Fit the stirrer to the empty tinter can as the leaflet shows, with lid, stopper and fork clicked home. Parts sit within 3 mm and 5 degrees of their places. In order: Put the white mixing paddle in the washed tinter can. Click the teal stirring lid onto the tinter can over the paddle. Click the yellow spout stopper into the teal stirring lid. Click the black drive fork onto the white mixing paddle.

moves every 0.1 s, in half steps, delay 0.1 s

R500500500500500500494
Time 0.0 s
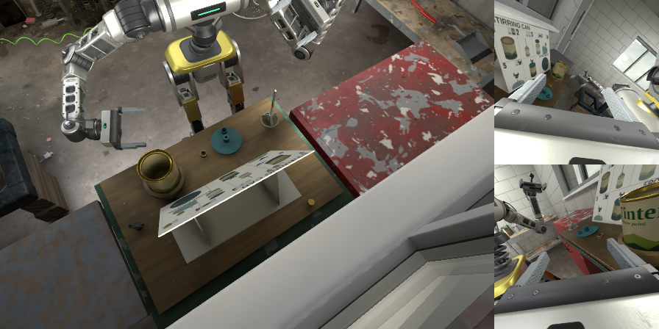C566 R422698371599507512511514402110e354691435 L529641421424507436438464569110e563707475

R520498500 L516510494506496492500
R551496502500500500487 L539524484513492480493
R581494504 L562536477518490473500
R598494505500500500486 L577544472521488472487
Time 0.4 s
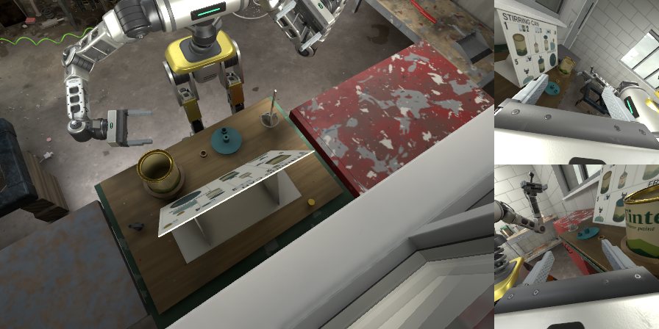C566 R429697371599507512511514402091e354691434 L535645419428518434432466565103e566704477

R604490505 L585548469522488470500
R606488506500500500487 L588546468522488470488e541454531
R607486509499500508500 L588546468521488472500e541448537
R606484511497500518487 L590548469520486469488
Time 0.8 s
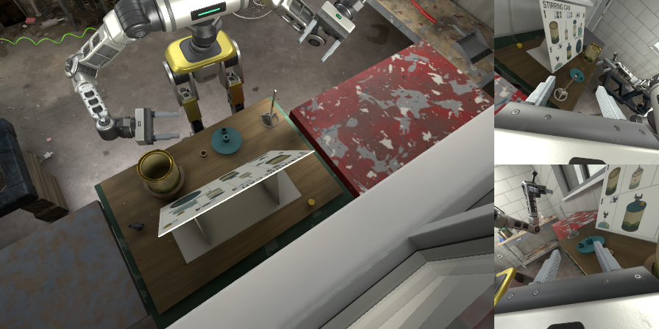C566 R452695372599507513511514402064e357694427 L553655412440544433420472553078e575695482

R595480512495498526500 L584544471519488471500e531452520
R579478514495498528500 L574538475517490477500e529450523
R569476516494498530493e520460413 L567534476516490478488
R568474520494498530500e545492421 L566534478514490478500
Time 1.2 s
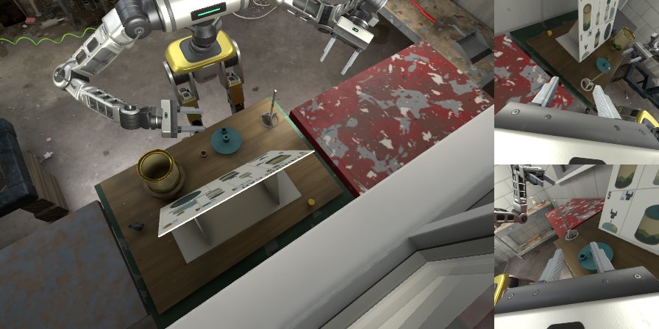C566 R471691375595526514511513401044e358686408 L571664406456563436412482544054e582684487

R568472520494498530500e570520423 L566534478515490476500
R569470521494496530500e599534421 L563532479517490477496
R575466523493496532500e623524411 L555526484517488475500
R580464526492498534500e640492406 L541520489515490476500
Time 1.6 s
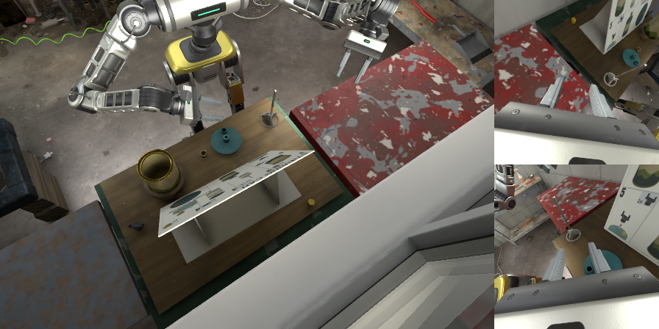C566 R486685380587548515511511401044e373689391 L584671401472577442407493536050e585678485

R582462526491498537500e650466408 L524510495509494484500
R583460529491496537500
R584460532491496537500
R586460532489496537500
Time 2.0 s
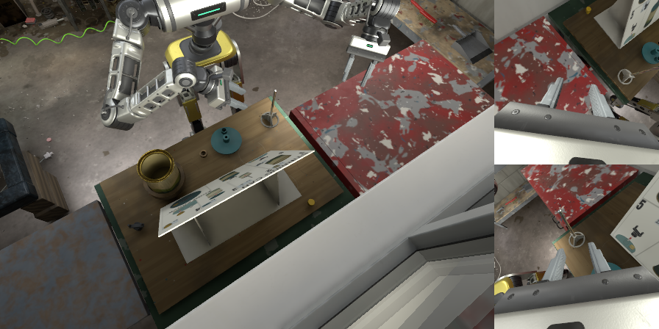C566 R505677386570570513512507401044e405683372 L589673400482582446405500532050e586675483

R586462532489496537500
R582466531489496537500
R570480525489496537500
R550494519488496534500
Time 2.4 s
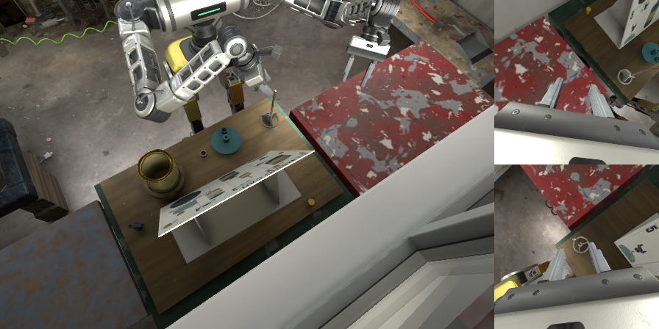C566 R523669393547588508513503401044e437664368 L589673400482582446405500532050e586675483

R526506511492496518500e543464516
R507512503e507492503
R501512498501500498500e494506498
hold
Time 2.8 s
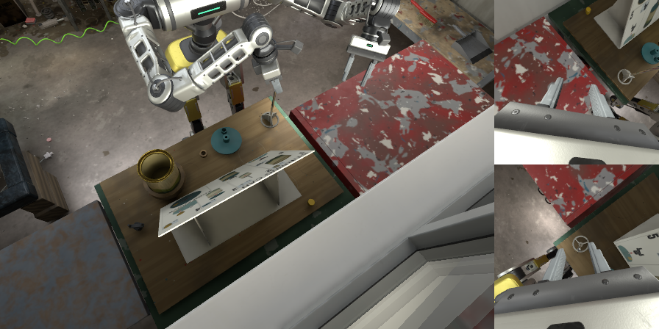C566 R528671395535593505515500401044e449655371 L588673400482582446405500532050e586675483

hold
R500500500 L500500500
hold
hold
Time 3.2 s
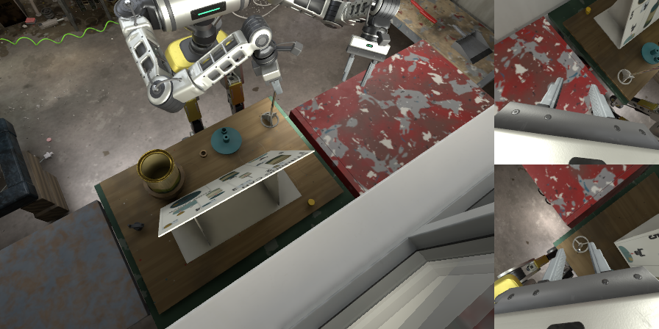C566 R528671394536593505515500401044e449655371 L589673400482582446405500532050e586675483

R500512500500510500497
R503524499499520502500
R503530499499524502497
R503532499502522501491
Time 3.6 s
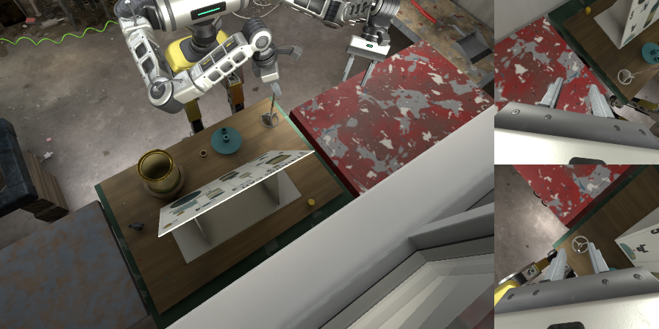C566 R528674394535594501505500400038e449656371 L589673400482582446405500532050e586675483

R500540500
R500546500500504500500
R501538498
R500522500
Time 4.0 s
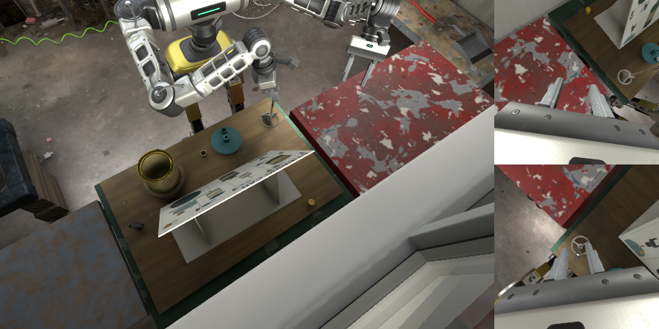C566 R528683394535594499497500400032e448661371 L589673400482582446405500532050e586675483

R500510500
R500504500500500500497
R500500500500500500497
R500500500500500500470
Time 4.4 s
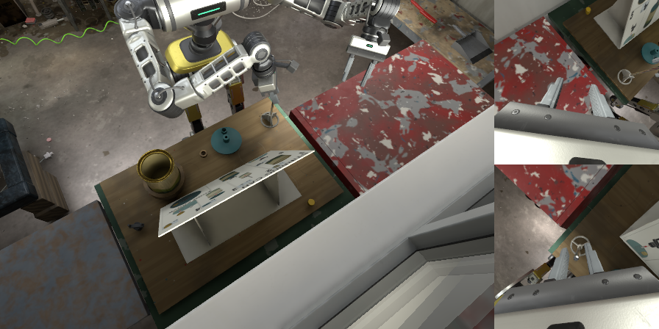C566 R528685394535594499497500400029e447662371 L589673400482582446405500532050e586675483

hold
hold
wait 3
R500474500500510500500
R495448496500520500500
